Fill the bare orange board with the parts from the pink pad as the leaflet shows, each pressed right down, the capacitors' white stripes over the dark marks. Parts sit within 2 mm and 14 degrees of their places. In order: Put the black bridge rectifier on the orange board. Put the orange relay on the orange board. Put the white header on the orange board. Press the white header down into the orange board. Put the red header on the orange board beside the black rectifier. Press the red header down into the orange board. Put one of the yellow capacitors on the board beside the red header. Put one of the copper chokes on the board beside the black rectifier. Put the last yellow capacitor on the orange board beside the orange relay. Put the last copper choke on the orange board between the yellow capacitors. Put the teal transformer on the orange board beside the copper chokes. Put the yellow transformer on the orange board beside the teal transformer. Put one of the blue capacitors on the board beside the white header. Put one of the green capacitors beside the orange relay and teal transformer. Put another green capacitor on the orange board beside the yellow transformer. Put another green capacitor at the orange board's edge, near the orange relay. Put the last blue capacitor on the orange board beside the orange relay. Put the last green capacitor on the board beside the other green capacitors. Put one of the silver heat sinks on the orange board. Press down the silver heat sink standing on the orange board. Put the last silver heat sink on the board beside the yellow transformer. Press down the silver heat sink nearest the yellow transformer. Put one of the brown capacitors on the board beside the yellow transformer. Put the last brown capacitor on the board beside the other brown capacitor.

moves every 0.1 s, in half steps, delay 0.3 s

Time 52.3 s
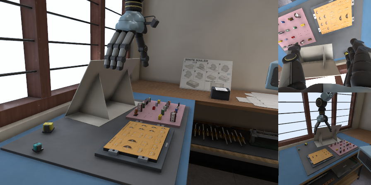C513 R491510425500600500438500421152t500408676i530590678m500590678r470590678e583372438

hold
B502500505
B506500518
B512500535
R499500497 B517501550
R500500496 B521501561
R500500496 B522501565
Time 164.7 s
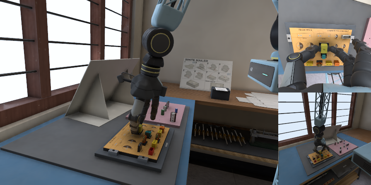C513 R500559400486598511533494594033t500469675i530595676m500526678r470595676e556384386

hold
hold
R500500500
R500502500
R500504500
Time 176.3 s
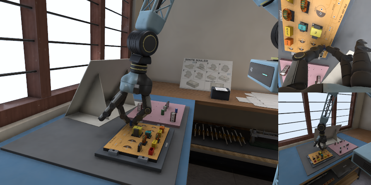C513 R494561413492600501400492505007t500483675i530606672m500514677r470595676e547387430

R500506500
hold
hold
hold
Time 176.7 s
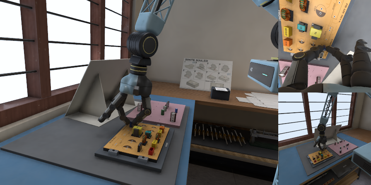C513 R494562413492600502400492505007t500483675i530606672m500514677r470595676e546388430

R500504500
R500506500
hold
R500498500t500507497m500490496
Rt500502499i500501500m500497499
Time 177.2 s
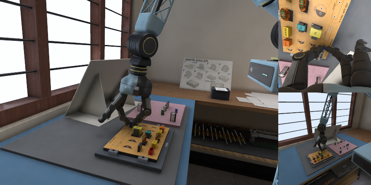C513 R494563413492600501400492505007t500483675i530606672m500514677r470595676e546389430

Rt500499500m500501500
hold
Rt500499500i500500501
Rt500499500i500498502m500501500
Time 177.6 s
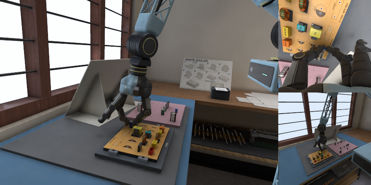C513 R494563413492600502400492505007t500483675i530606672m500514678r470595676e546389430

Rt500497500i500499501m500503500
Rt500495500m500504500
Rt500496500i500504497m500504500r500504498
Ri500511492r500516491
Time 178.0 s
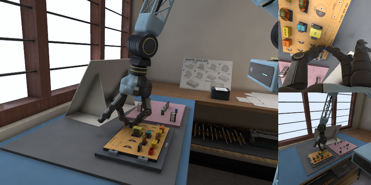C513 R494563413492600502400492505010t500482675i530607671m500515678r470595676e546389430

R500498500i500510493r500522487
R500488500i500517487m500501500r500519488
R503476503500502500500i500513490r500514489
R511468516500510500500i500508493r500509493
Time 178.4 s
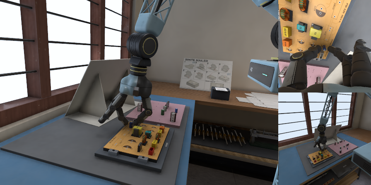C513 R494563413492600501400492505019t500478676i530605672m500520678r470600674e546389430

R523470532499524497500t500498500i500505496m500502500r500506495
R545482561499546497500i500505495
R561494585498564499500m500502500
R576500601498576499500r500502498
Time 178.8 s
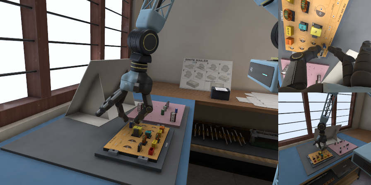C513 R495559414492600502401492508020t500477676i530620662m500521678r470621660e549386430

R578500606498580499500t500499500i500505496r500504496
R579502608499582497500i500505496r500504496
R579504608501580498500
R578510606501578498500r500504496
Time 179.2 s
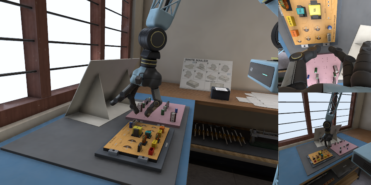C513 R506557430494600503412493547024t500476676i530620661m500523678r470622660e555380433

R572514596502572501500r500503497
R555512574502556501500
R536508548502536501500
R516504522503518499500
